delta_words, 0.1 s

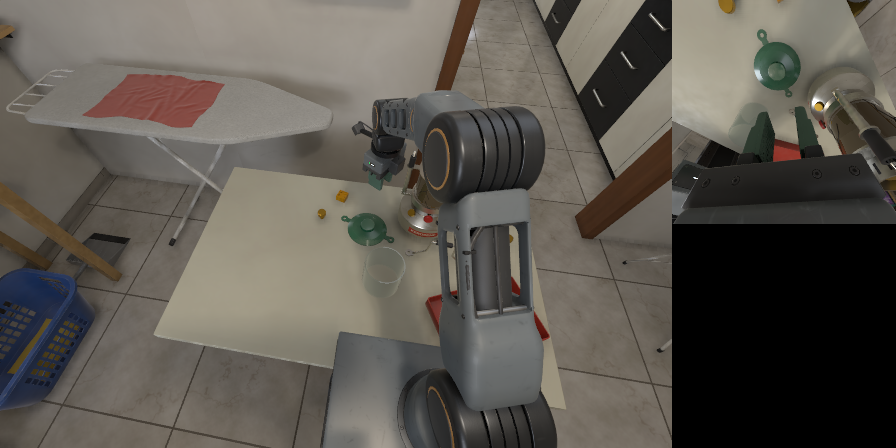R 114 594 544, -1 100 0, 68 1 74, 28. Base. Camera 812, 0 83 56, 100 0 0

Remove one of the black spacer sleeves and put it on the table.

R right 25 up 53 away 15 cw 12 B500500500
